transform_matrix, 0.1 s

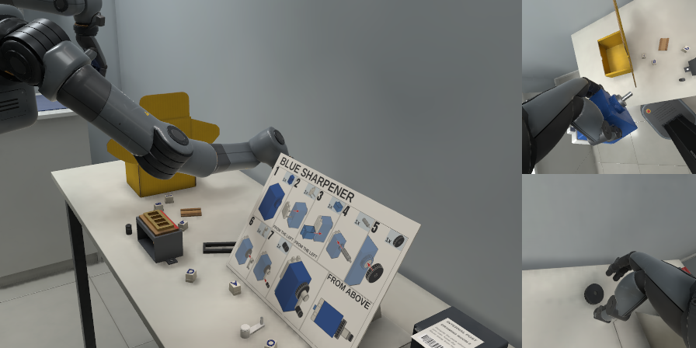R 575 -560 62, 0 0 -100, 28 -96 0, 68, tips 17 5 124, 27 89 124, 6 89 124, -13 40 67. L 427 81 356, -61 11 -79, -79 1 61, 51, tips 17 -15 124, 27 -82 125, 6 -82 125, -16 -83 121. Base. Camera -532 -1047 661, 81 46 -37, 50 -86 3
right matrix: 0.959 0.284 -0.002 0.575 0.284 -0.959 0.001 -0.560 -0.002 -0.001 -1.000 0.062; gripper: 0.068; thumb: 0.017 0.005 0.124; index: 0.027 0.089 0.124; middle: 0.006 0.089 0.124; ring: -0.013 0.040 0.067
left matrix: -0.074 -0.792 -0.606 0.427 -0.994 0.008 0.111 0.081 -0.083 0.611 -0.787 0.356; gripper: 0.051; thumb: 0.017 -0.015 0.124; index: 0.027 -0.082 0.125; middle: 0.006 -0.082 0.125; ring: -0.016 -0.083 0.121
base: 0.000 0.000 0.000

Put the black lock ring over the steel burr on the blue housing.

right matrix: 0.959 0.284 -0.001 0.576 0.284 -0.959 0.000 -0.560 -0.001 0.000 -1.000 0.060; gripper: 0.060; thumb: 0.017 0.010 0.124; index: 0.027 0.086 0.124; middle: 0.006 0.087 0.124; ring: -0.013 0.041 0.067
left matrix: -0.074 -0.792 -0.605 0.428 -0.994 0.008 0.112 0.081 -0.084 0.610 -0.788 0.357; gripper: 0.036; thumb: 0.024 -0.070 0.099; index: 0.025 -0.048 0.116; middle: 0.006 -0.063 0.120; ring: -0.020 -0.075 0.120
